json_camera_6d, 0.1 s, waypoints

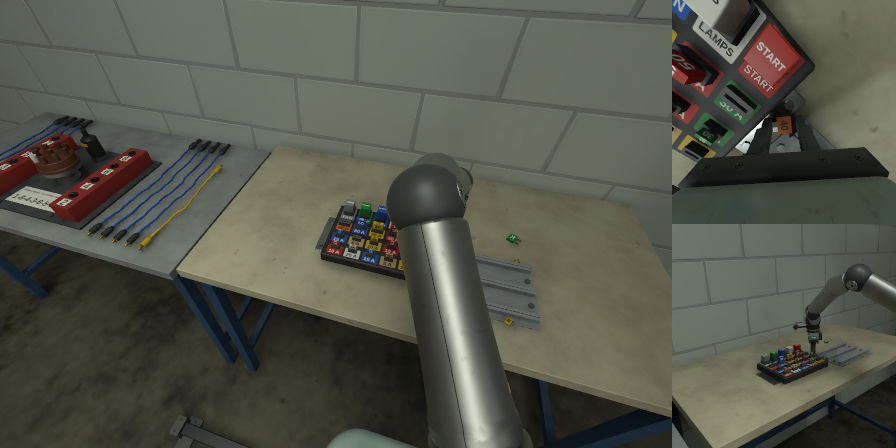R 279 61 877, -1 70 71, 84 -38 38, 34. Base. Camera 688, 0 -70 -71
{"arm": {"position": [0.279, 0.061, 0.877], "rotation": [-0.539, -0.603, 0.589, 0.843, -0.381, 0.381], "gripper": 0.034}, "base": [0.000, 0.000, 0.000]}

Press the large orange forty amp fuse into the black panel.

{"arm": {"position": [0.279, 0.063, 0.878], "rotation": [-0.540, -0.608, 0.582, 0.842, -0.383, 0.380], "gripper": 0.034}, "base": [0.000, 0.000, 0.000]}
